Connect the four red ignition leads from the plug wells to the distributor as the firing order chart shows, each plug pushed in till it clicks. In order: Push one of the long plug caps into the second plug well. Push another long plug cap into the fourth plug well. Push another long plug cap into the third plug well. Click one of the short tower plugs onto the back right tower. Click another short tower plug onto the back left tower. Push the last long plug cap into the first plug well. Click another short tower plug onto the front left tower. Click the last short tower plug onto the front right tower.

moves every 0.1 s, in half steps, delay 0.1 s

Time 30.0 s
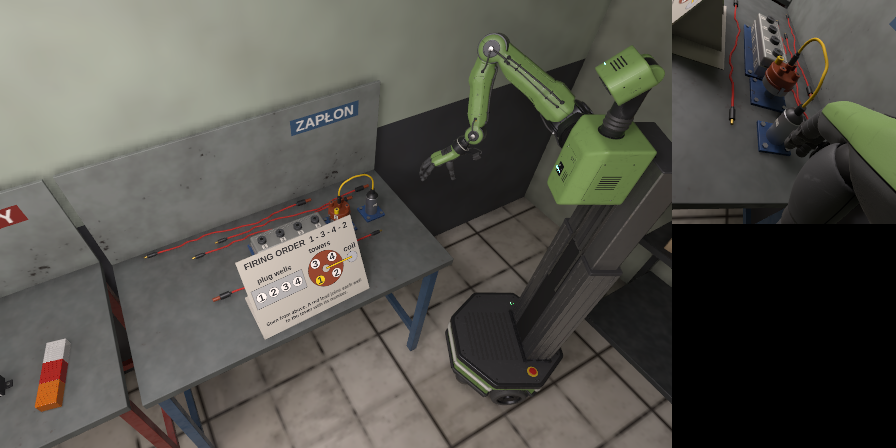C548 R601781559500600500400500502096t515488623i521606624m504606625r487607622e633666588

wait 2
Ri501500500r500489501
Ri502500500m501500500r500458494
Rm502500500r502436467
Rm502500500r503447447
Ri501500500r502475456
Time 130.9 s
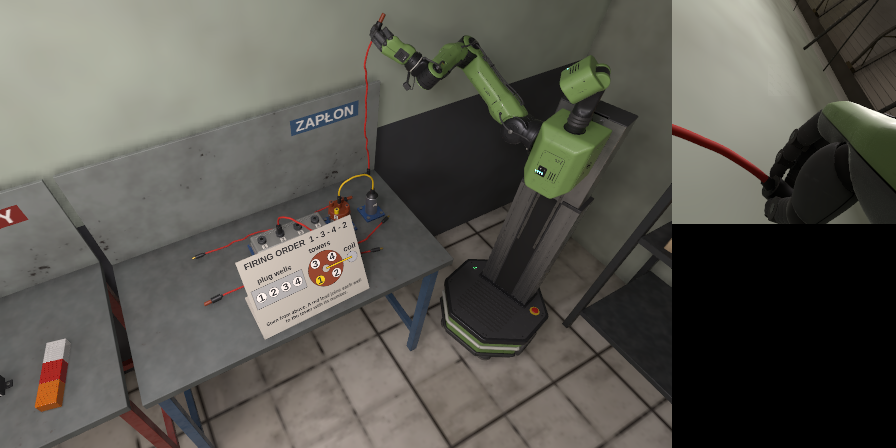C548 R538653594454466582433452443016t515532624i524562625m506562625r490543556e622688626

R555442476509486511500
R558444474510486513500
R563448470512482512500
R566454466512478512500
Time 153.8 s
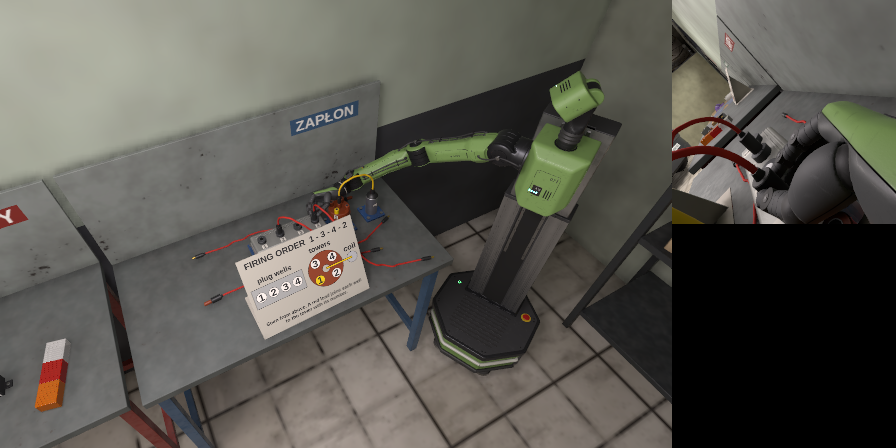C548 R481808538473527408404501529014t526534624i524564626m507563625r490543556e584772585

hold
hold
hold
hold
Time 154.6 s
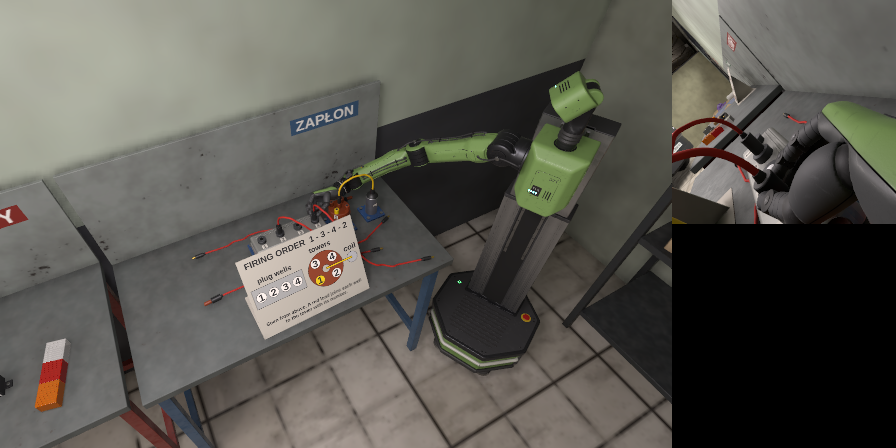C548 R481808538474527407404501528014t524533624i523563626m506561624r490543556e584772585

R502504498t500498500i500503500m500503500
Rt499498500i500504500m500504500
Rt497492500i500508500m500509500r500499502
Rt493489500m500512501r500498506
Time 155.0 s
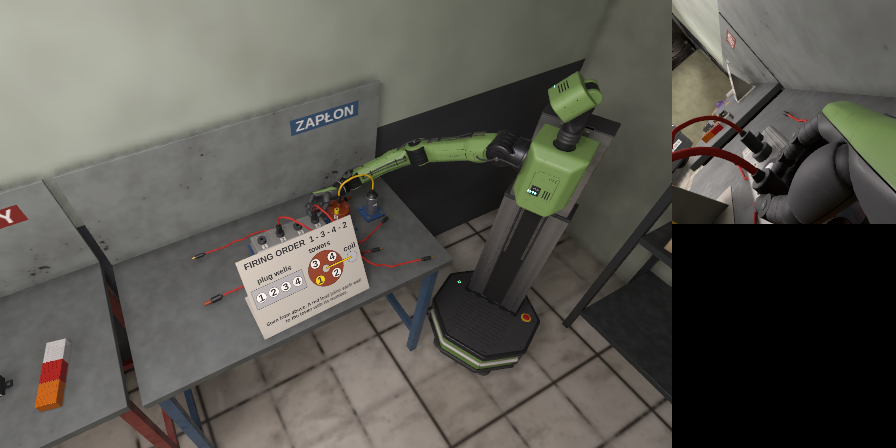C548 R481808538474528407404501527021t524529624i523567626m506564624r490543556e584771585

Rt493492500m500512500r500497507
Rt493495500m500503501r500498507
R503500503t493497500m500498500
R503492512498498500500t494498500r500500503
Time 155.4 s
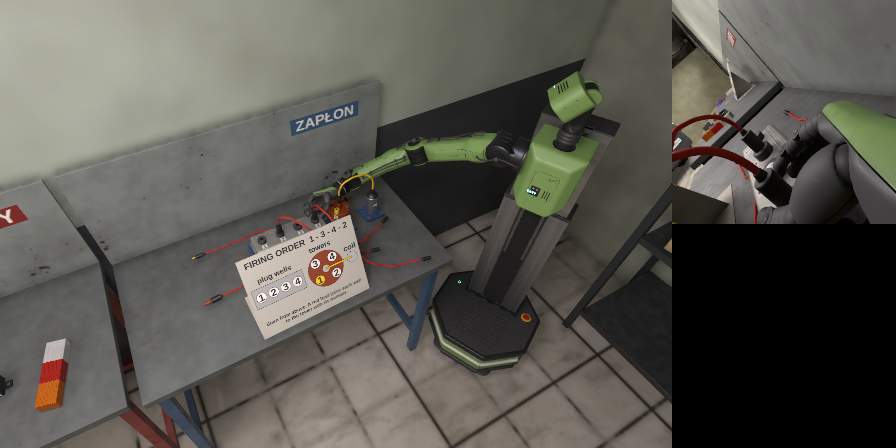C548 R481808537475528407404502527037t517521624i523573626m506574625r490540564e584770586

R499478523498494500500t495498500
R493456534500492502500i501500499
R487434534503490503500t500501500
R469422526509500510500t502501500
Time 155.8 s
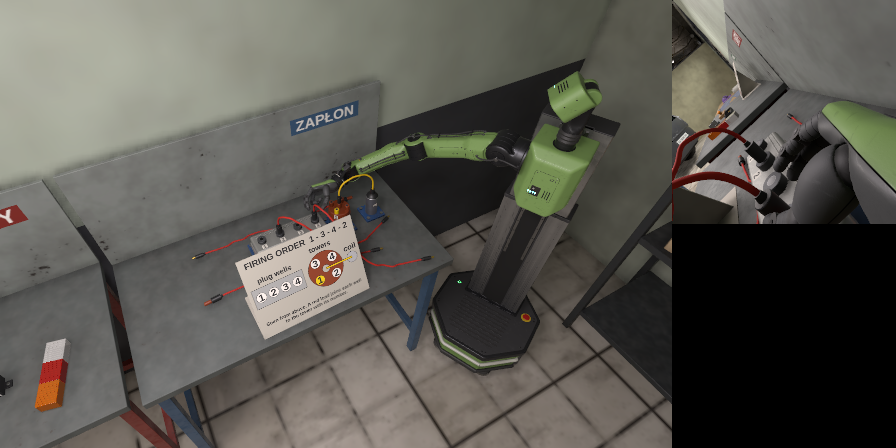C548 R480801543479528406402501522038t512520624i524572625m506573625r490540566e583766587

R451418519512512518500
R444418515513518522500t502501500
R443422513514522524500
R446428508514524524500
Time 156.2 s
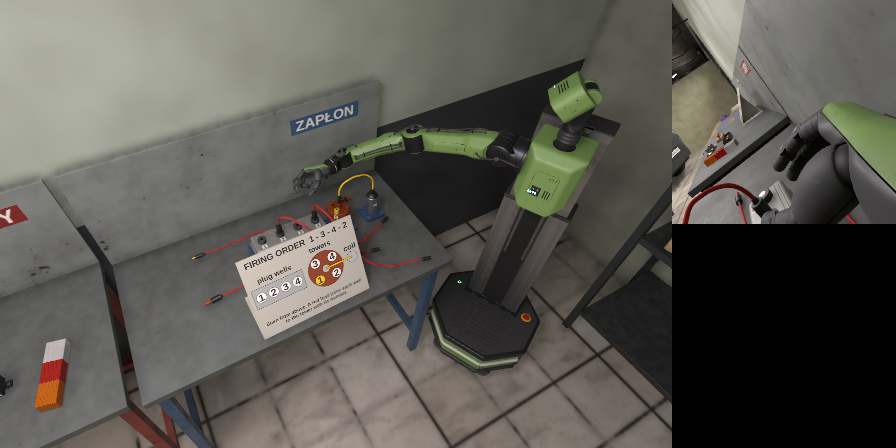C548 R470784547467533411406486530037t514521624i524573625m506573625r490540566e579757588

R452432505514526524500
R457438501513526522500
R462444496514528517500
R466450487513530513500
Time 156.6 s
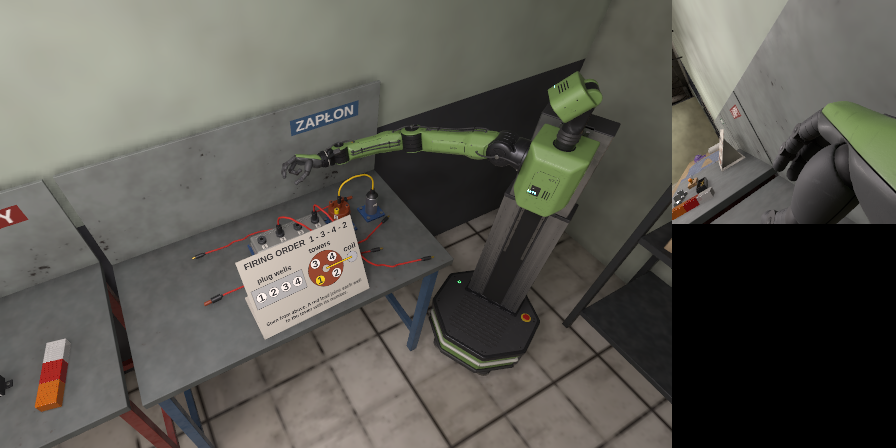C548 R457768549443535426418465546036t515521624i524573625m506573625r490540566e576754584

R470452478513532511500
R478456468514532507500
R486458456515530501500
R494456448516526496500
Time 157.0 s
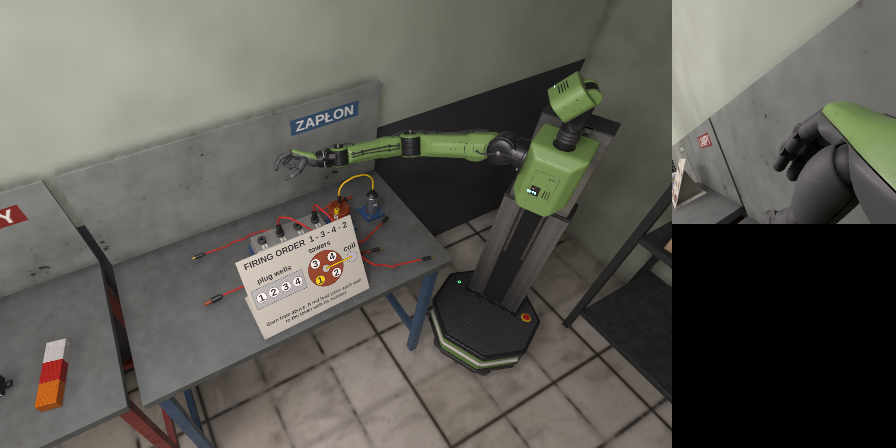C548 R452758543426539445433456559036t515521624i524573625m506573625r490540566e574758577

R501454442514522491500
R513450440515520484500
R523442439514516482500
R534436443516510480500
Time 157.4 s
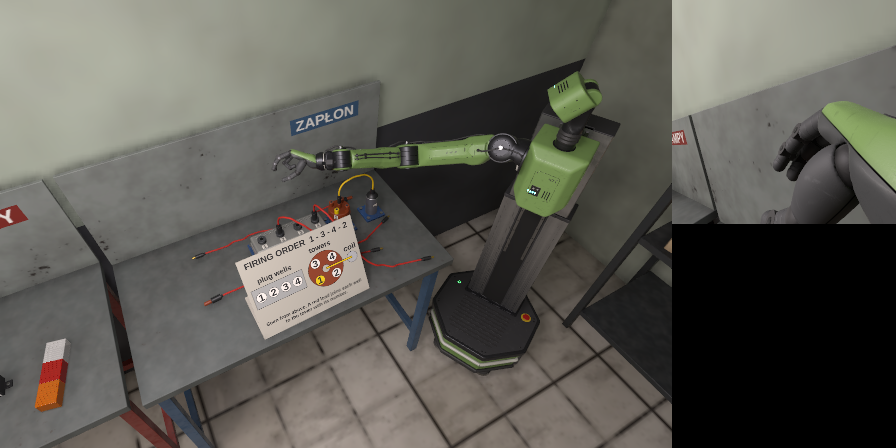C548 R454748530424552461437456564036t515521624i524573625m506573625r490540566e569760563

R544434449516506478500
R548436458513502477500
R548440469512500479500
R543450480509498484500
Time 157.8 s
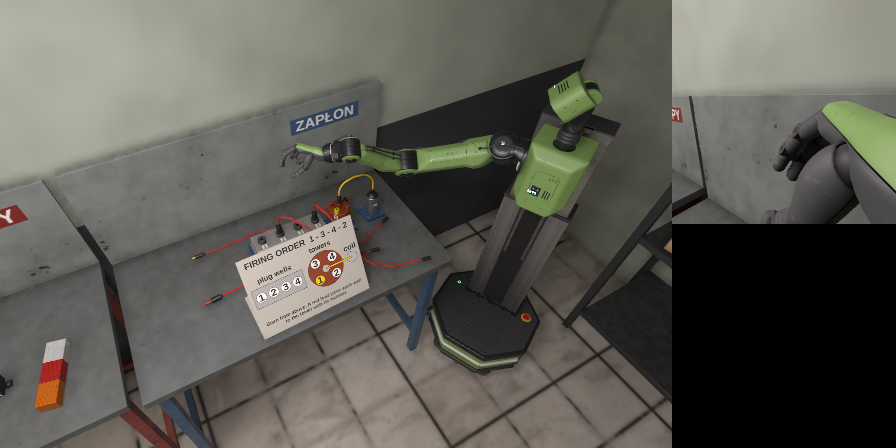C548 R465734521433568469432460561036t515521624i524573625m506573625r490540566e566756551

R534464488507498486500
R519480494
hold
hold
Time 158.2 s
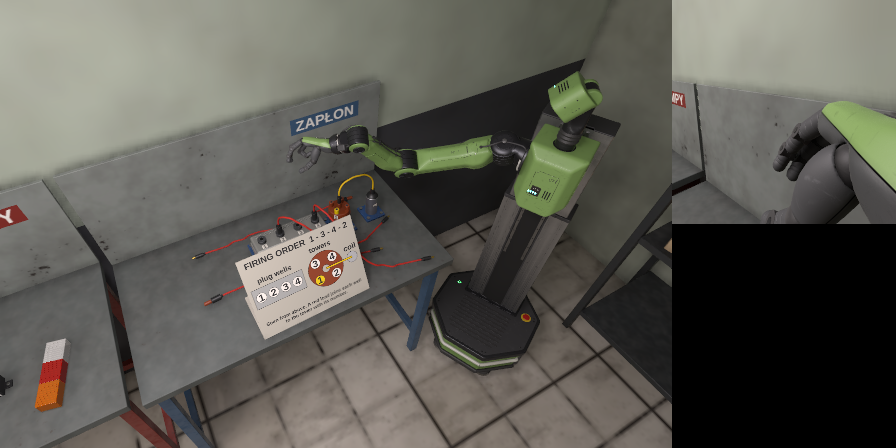C548 R470729520438573471429463559036t515521624i524573625m506573625r490540566e565754548

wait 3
B500500501
B499500506
B499500514
B498500523
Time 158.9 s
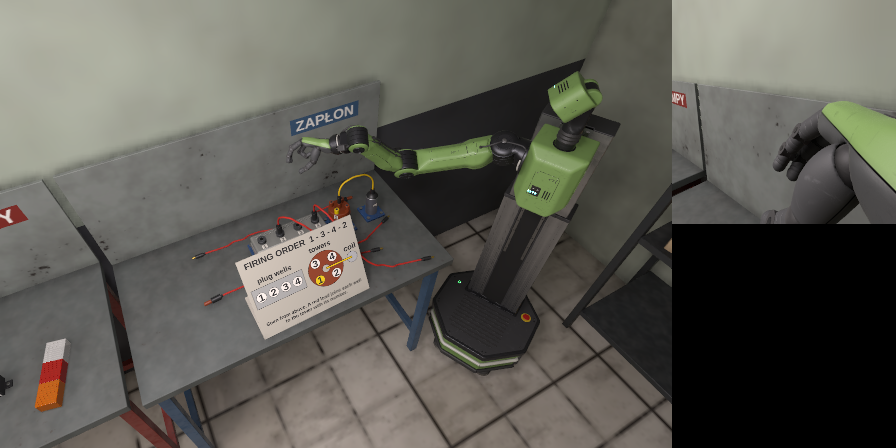C548 R470729517438573470428463559036t515521624i524573625m506573625r490540566e565754545

R501500496 B497500530
B497500536
B496500543
R502500498 B495500549
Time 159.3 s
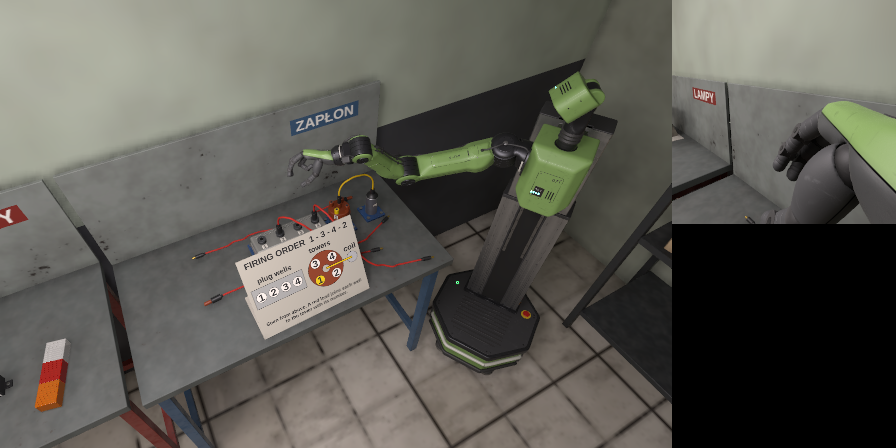C548 R472729500441573465423463552036t515521624i524573625m506573625r490540566e565754537

B495500555
B495500560
B494500565
R502498498500500500500 B494500570
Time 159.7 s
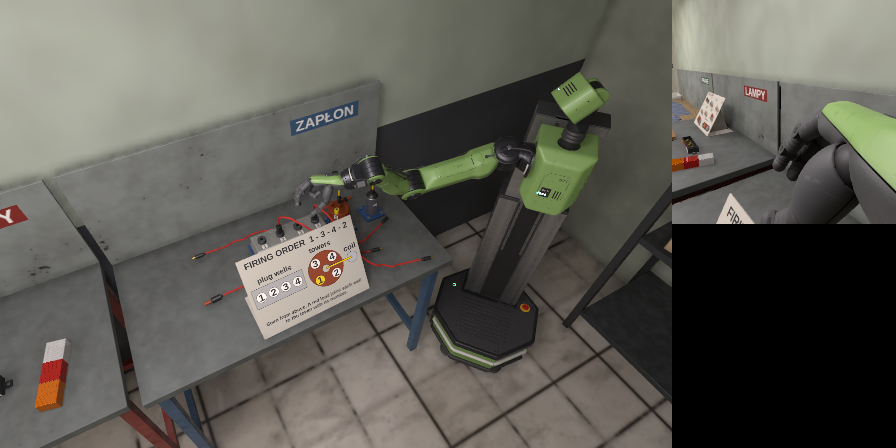C548 R482729466448572455416463539036t515521624i524573625m506573625r490540566e567754517

B494499574
R502498498 B493499577
B493499578
B493499580
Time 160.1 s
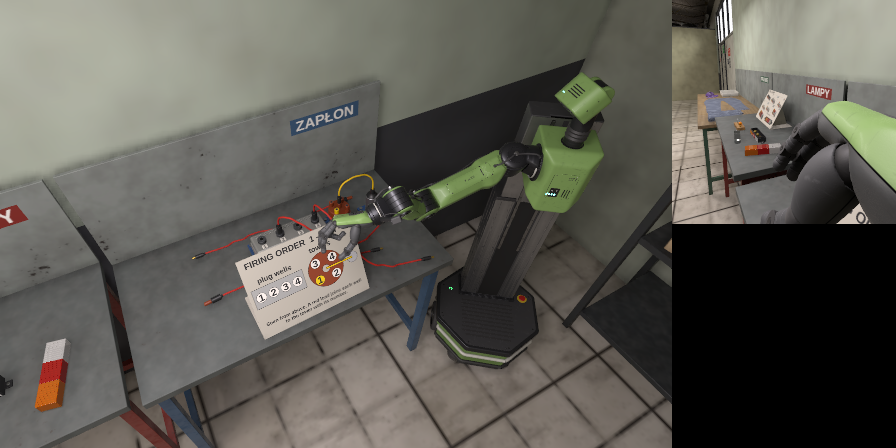C548 R503729422459573445409463519036t515521624i524573625m506573625r490540566e574754492

B493499582
B492499583
R503500499 B492499582
B493499581
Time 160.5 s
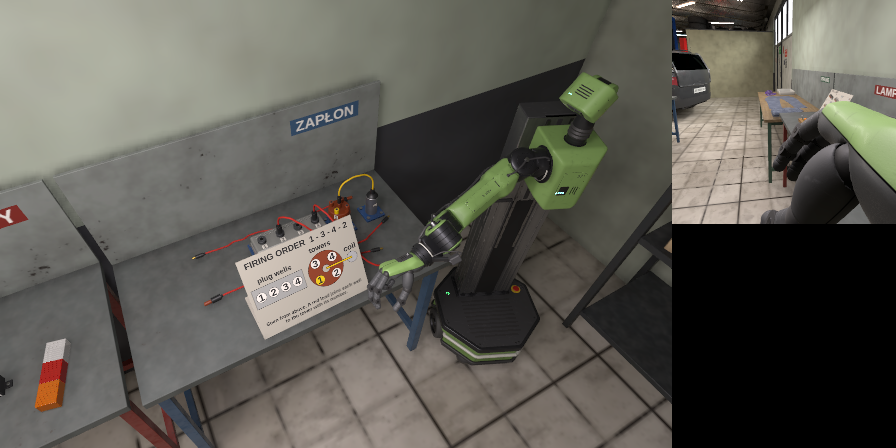C548 R543730377476573435407463493036t515521624i524573625m506573625r490540566e594754461

B493499580
B493499578
B494499574
B494499570
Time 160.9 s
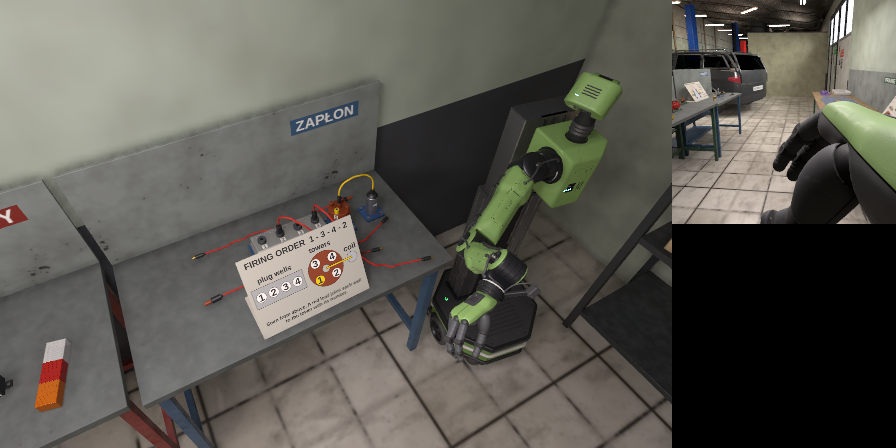C548 R586730349492573432412463471036t515521624i524573625m506573625r490540566e615754443

R500498500 B494499567
B495499563
R498498501 B495499557
B496499551
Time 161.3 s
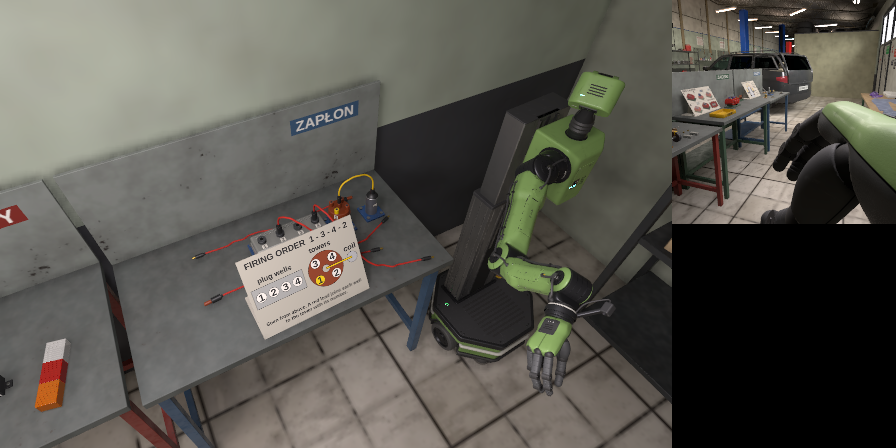C548 R621729335505573431418463455036t515521624i524573625m506573625r490540566e630754434

B496499545
B497499538
R500500500 B497499531
B498499525
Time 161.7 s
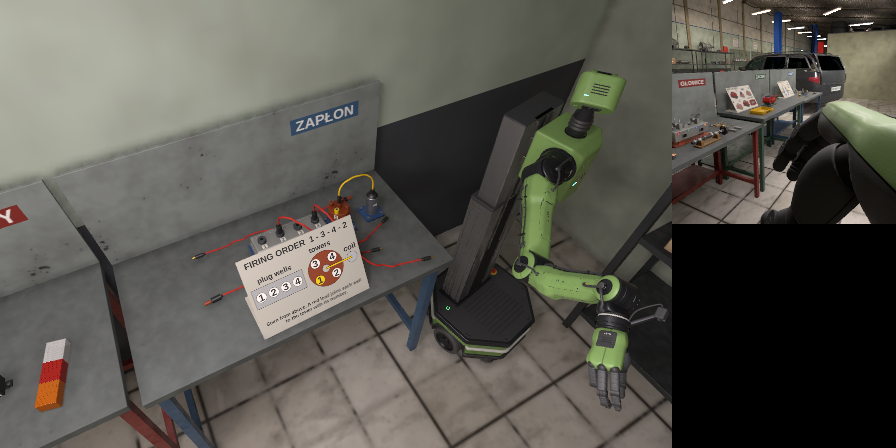C548 R651729328514573433426463444036t515521624i524573625m506573625r490540566e645754428

R498500501 B499499518
R496498500 B500499510
hold
R500500500500500500500
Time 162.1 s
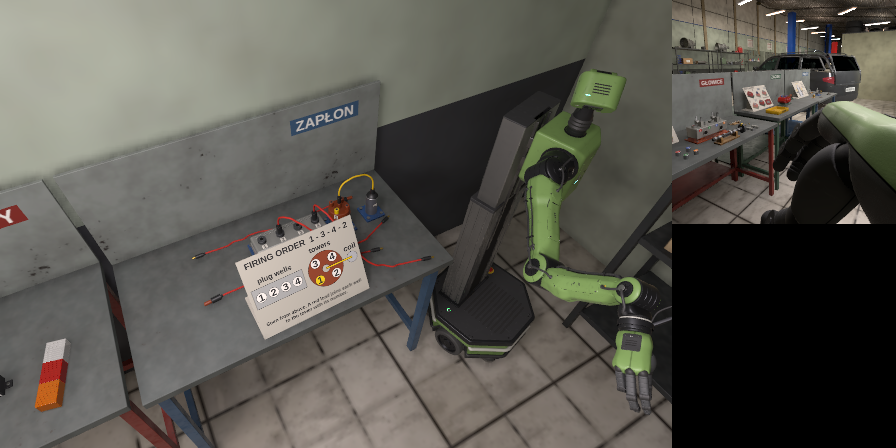C548 R662729327518573434429463441036t515521624i524573625m506573625r490540566e651754426

R501500502
hold
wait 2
B500500500
B499500497
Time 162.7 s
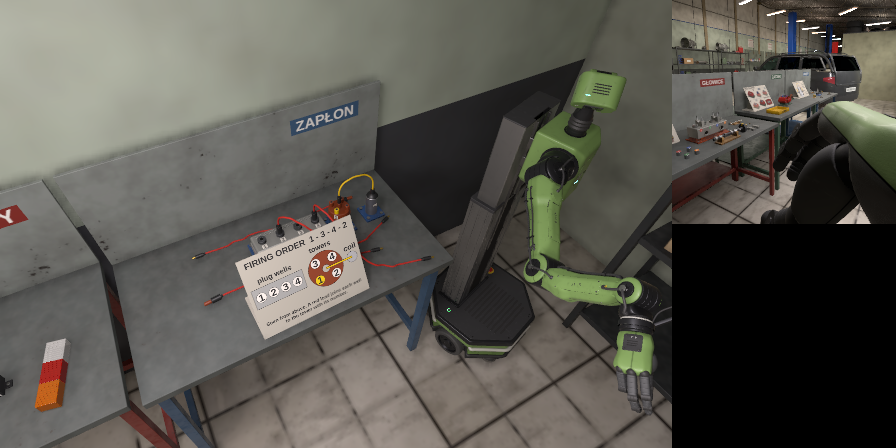C548 R662729327518573434429463440036t515521624i524573625m506573625r490540566e652754426

B498500491
B497500482
B495500473
R496498502 B493500465
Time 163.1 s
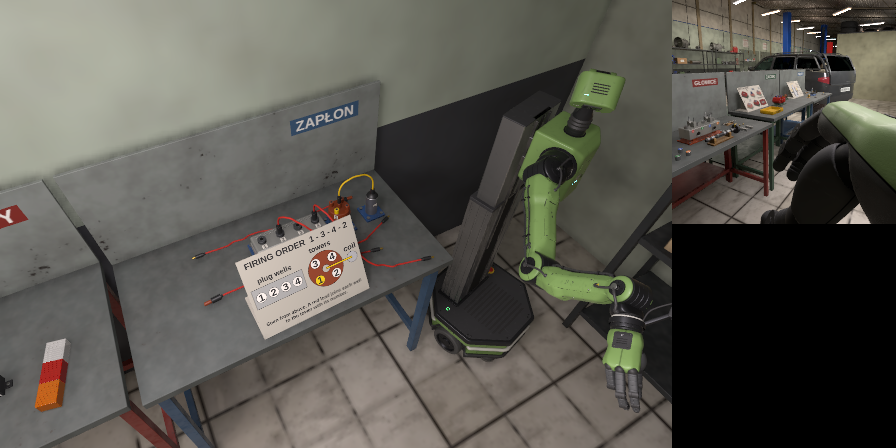C548 R654729329515573433427463443036t515521624i524573625m506573625r490540566e648754427

R496498502 B492500458
R496498502 B491500451
B489501445
R498500501500500500500 B487501438
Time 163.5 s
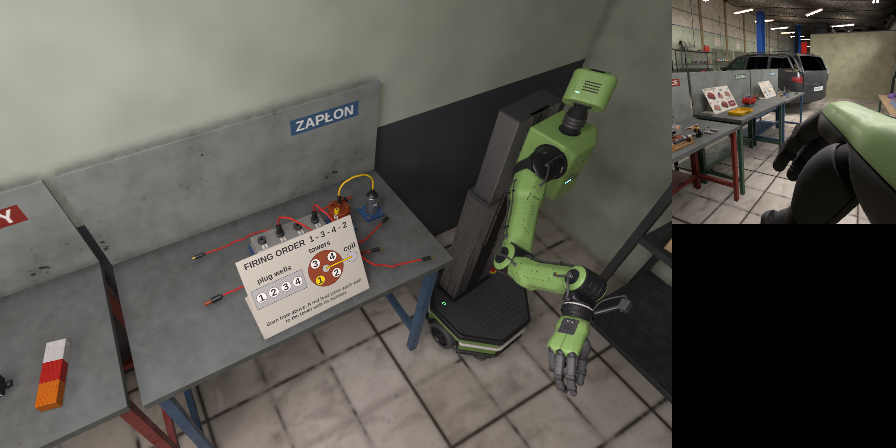C548 R619730340505573432419463454036t515521624i524573625m506573625r490540566e627754439

B486501433
B486501428
B485501423
R501498501 B484501419
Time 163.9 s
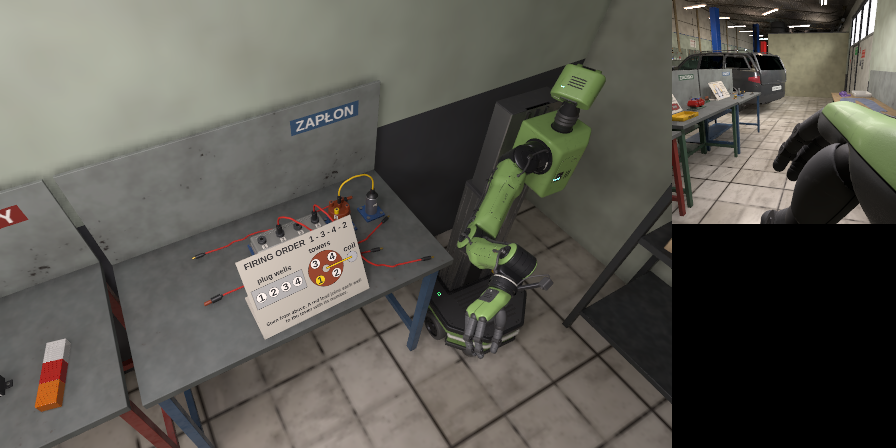C548 R575730364491573432411463472036t515521624i524573625m506573625r490540566e602754460

B484502416
B483502414
B483502414
B483502413
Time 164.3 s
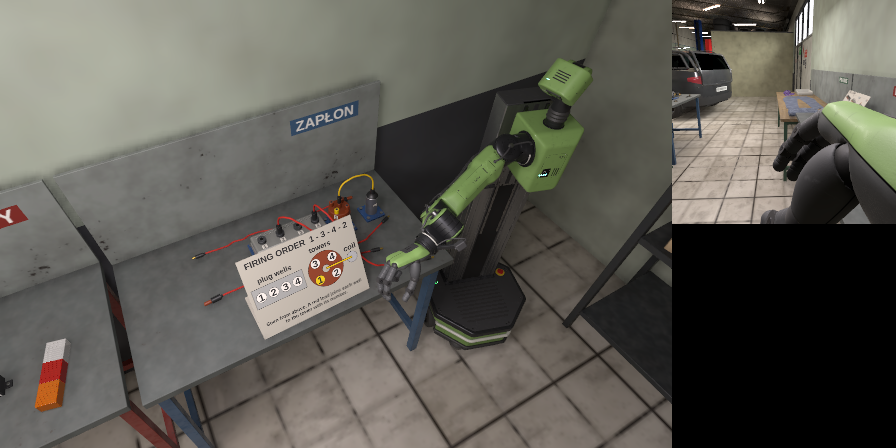C548 R529729404475573436407463495036t515521624i524573625m506573625r490540566e579754490

B483502413
B482502416
B483502418
B484502420
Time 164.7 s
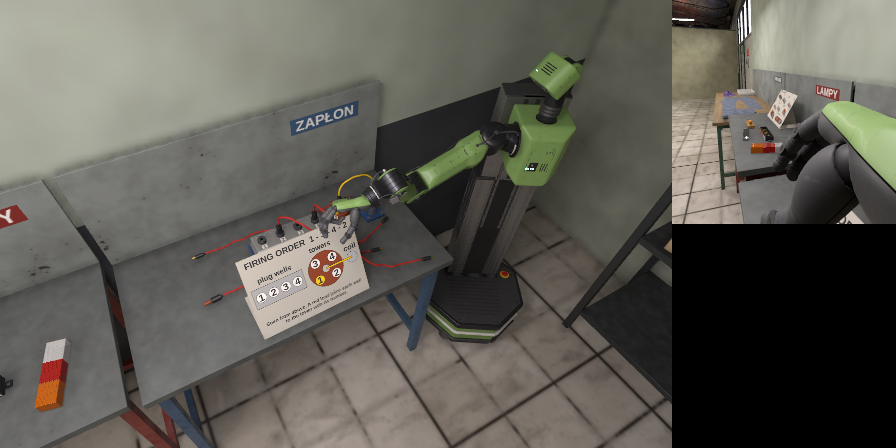C548 R497729448461573443408463515036t515521624i524573625m506573625r490540566e567754517

B485502424
B485501429
B486501434
B488501439
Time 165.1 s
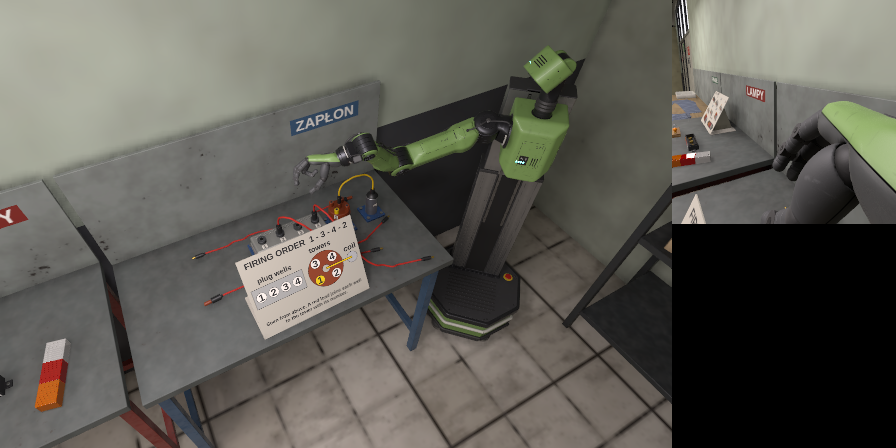C548 R476729500450573453414463535036t515521624i524573625m506573625r490540566e559754551

B489501444
R502500498 B490501451
R502500496 B491501459
B493501466
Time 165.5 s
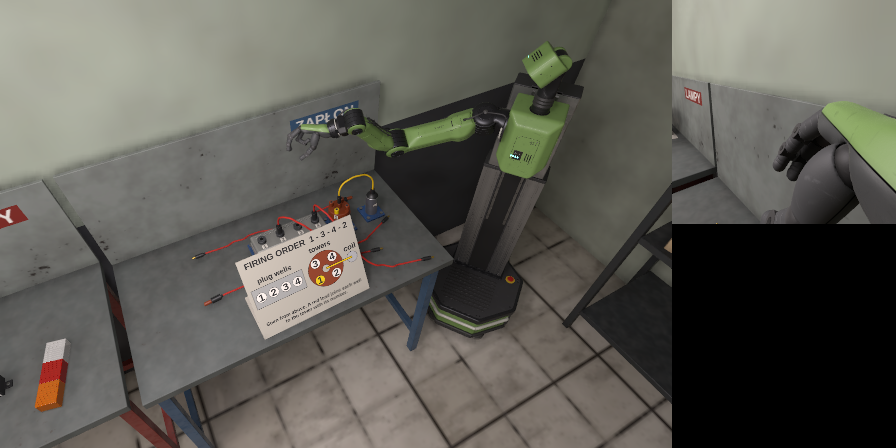C548 R468729539443573462421463549036t515521624i524573625m506573625r490540566e559754578

B494501474
B496501481
R502500498 B498501489
R501500496
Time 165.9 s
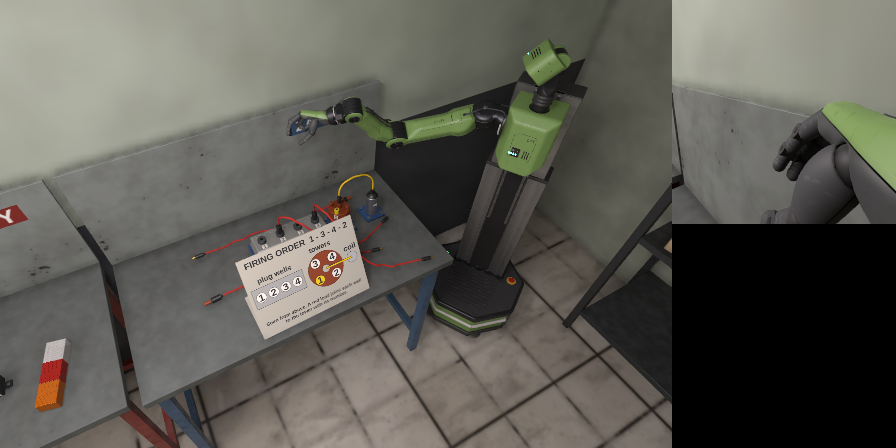C548 R467729558440573467425463555036t515521624i524573625m506573625r490540566e560754591

hold
hold
hold
hold
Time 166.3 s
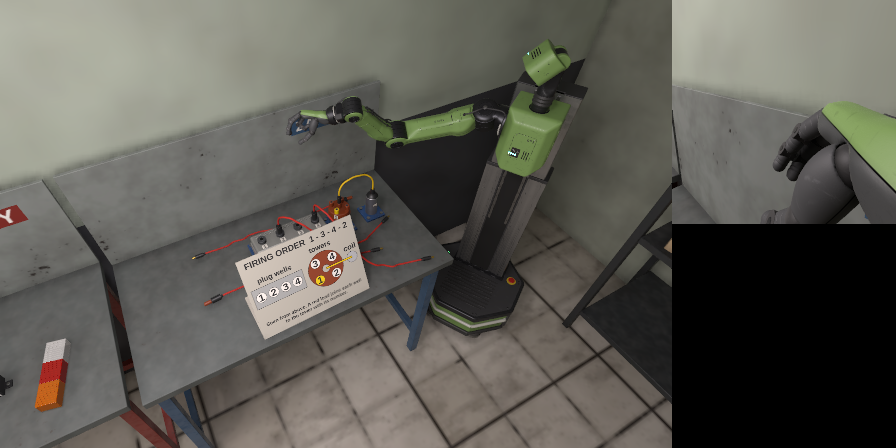C548 R467729558440573467425463555036t515521624i524573625m506573625r490540566e560754592

R495512507501502492500t500495500i500505500m500505500 B500500500
R490526514501504482500t500486500i500514500m500514500
R490542514502506473500t500478500i500521500m500522500
R496556513503506469500t500476500i500523500m500524500
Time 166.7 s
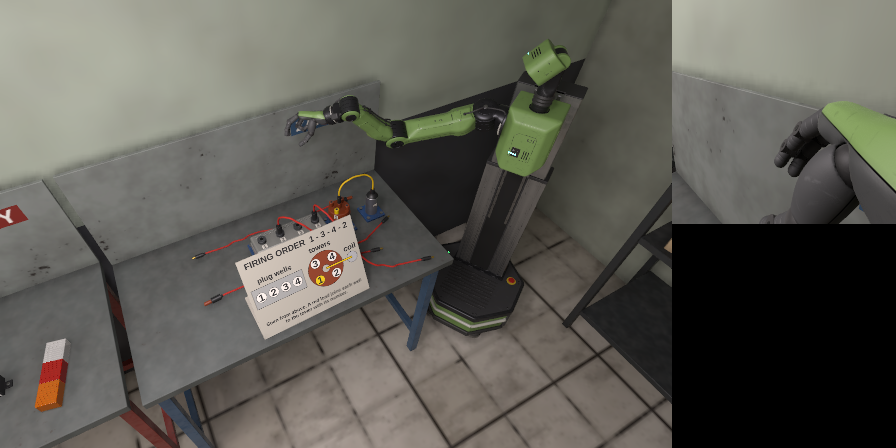C548 R466733560446578468423470556053t515513625i524581625m506581625r490540566e560753591

R502566514503506467500m500516500
R506570515505506465500
R512574512505506467500
R516580514505508467500
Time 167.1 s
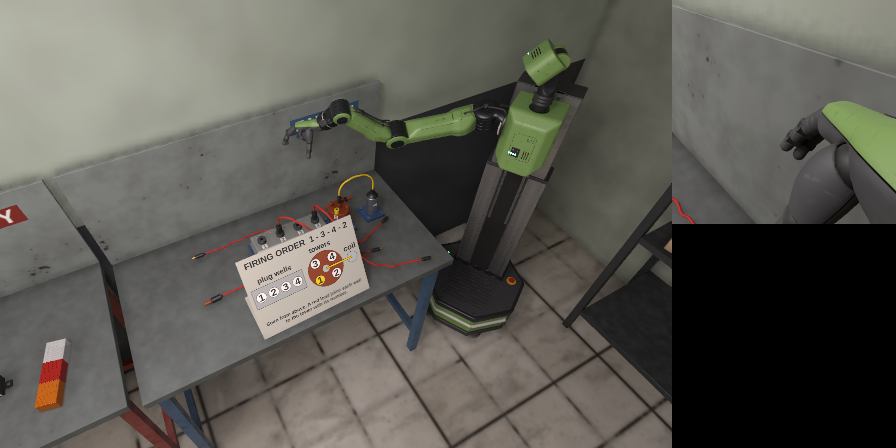C548 R467751563469591473420491560093t515493624i524601625m506601625r490540566e560750586

R521582517507508467500
R525582518507508467500
R529584520509510466500
R534584523509510468500
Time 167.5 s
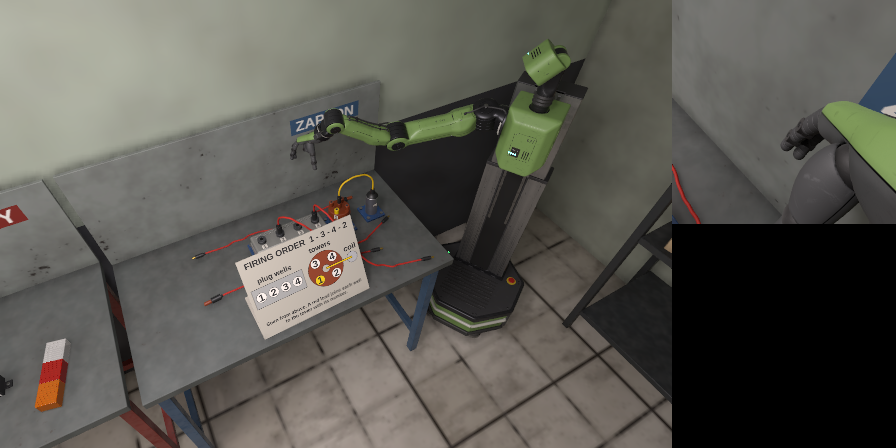C548 R473769567492597479424507565093t515493624i524601625m506601625r490540566e560751585

R536584525509512468500
R539582528509514470500
R543580532511514470500
R546576535513514470500
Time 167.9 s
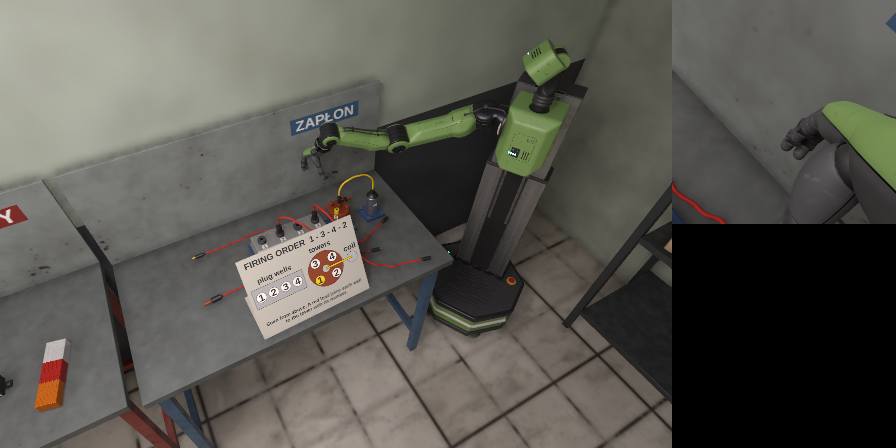C548 R481786572510598486433518572093t515493624i524601625m506601625r490540566e561754585

R548574537514514472500
R548570537514516473500
R548562537512516476500
R544552534513514478500
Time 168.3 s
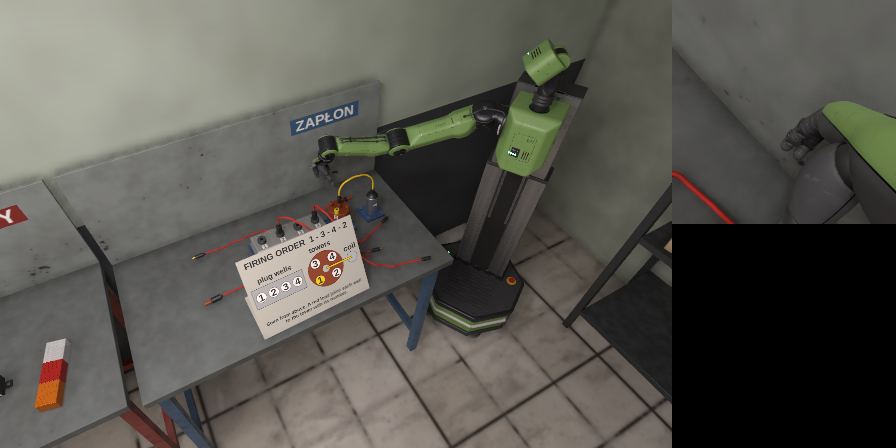C548 R492802581530595493446523581093t515493624i524601625m506601625r490540566e562759586

R537540529509510482500
R528528522508508487500
R516514512
hold
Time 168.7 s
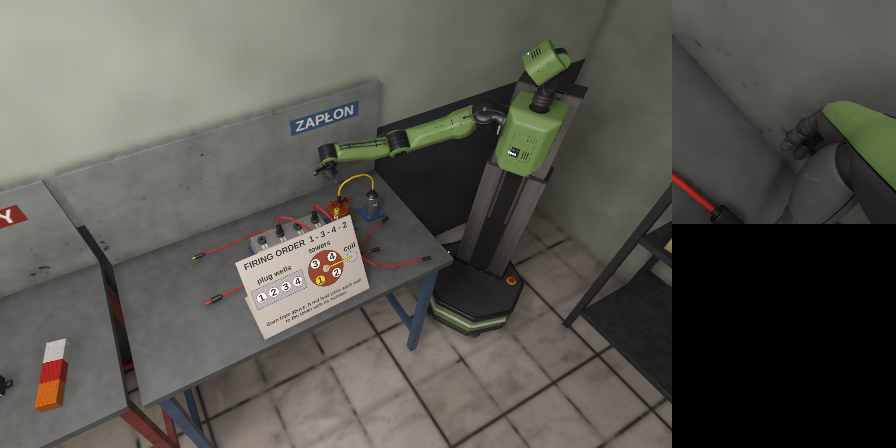C548 R500809586541591496455523586093t515493624i524601625m506601625r490540566e563762587

R502500500500500500500
hold
R500502500
R504520501507500505500
R509540503514502512500
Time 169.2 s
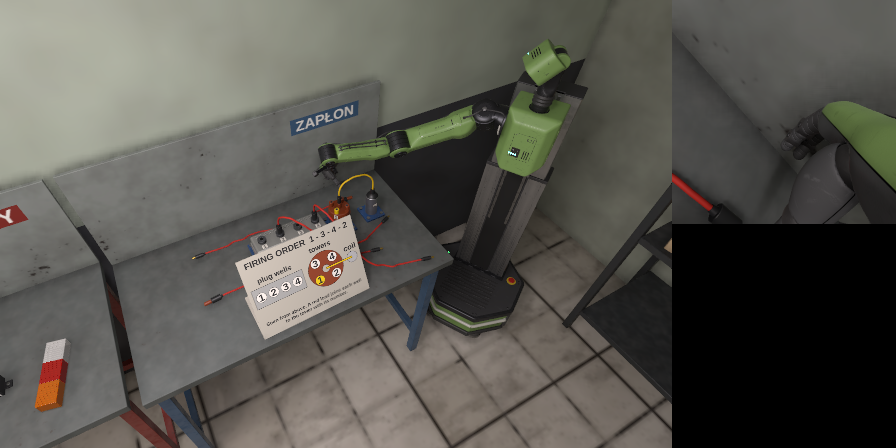C548 R500811587540592498455521587093t515493624i524601625m506601625r490540566e564764588

R512554502514502514500
R512558502512502512500
R512556502510500511500
R511550502505500507500
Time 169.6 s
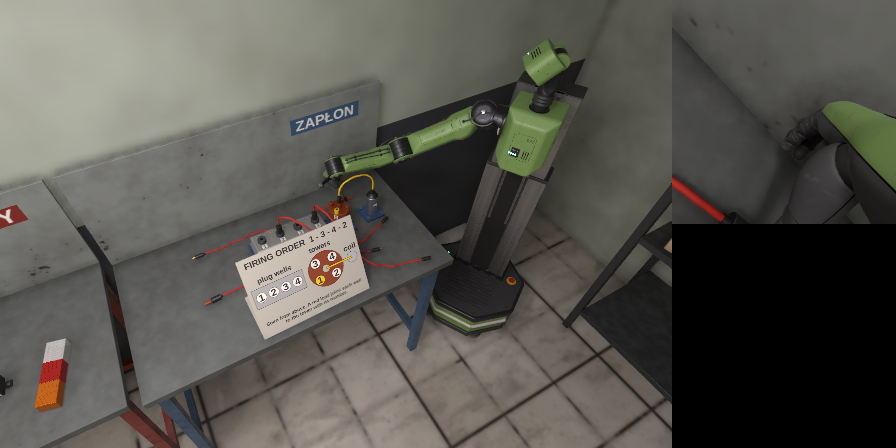C548 R503824588531595507455508589093t515493624i524601625m506601625r490540566e568774590

R509542503503500504500
R504532501501500504500
R502520500
R502514502t500503500i500495500m500496500
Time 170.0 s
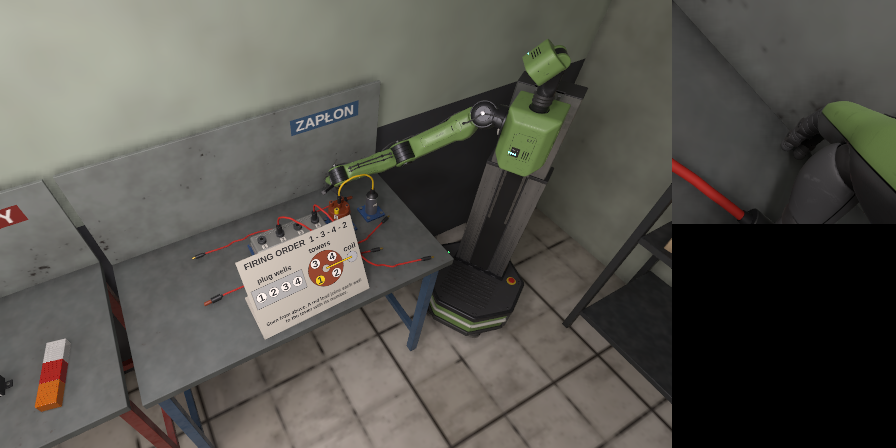C548 R504831588529595508455506589093t515493624i524601625m506601625r490540566e570777591

R500508502t500511500i500487500m500488500
Rt500511500i500487500m500488500
R498498502t500510500i500488500m500488500
R499498504t500510500i500487500m500488500
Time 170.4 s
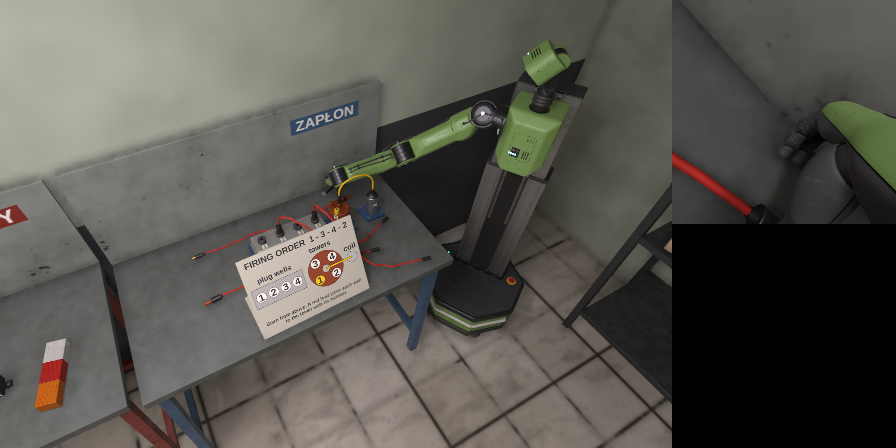C548 R503832588528596508455506589069t515504625i524587625m506589625r490540566e570777591

R499500504t500511500i500487500m500488500
R499500504t500510500i500489500m500488500
Rt500509500i500495500m500495500
R498500502t500504500i499500500
